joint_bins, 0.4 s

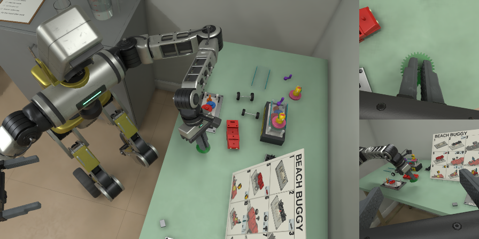R joints -3 68 57 123 -41 67 -24, 308 -276 311, 48 87 -7, 87 -48 4, 110. L joints 105 48 -92 115 -99 84 67, 470 169 73, 41 -1 -91, -2 -100 0, 7. Torso joints 230. Base. Camera 718 -197 961, -37 37 -85, 72 69 -1

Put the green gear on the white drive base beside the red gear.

128 128 128 128 128 128 128 255 142 186 135 163 145 135 97 0 128 128 128 128
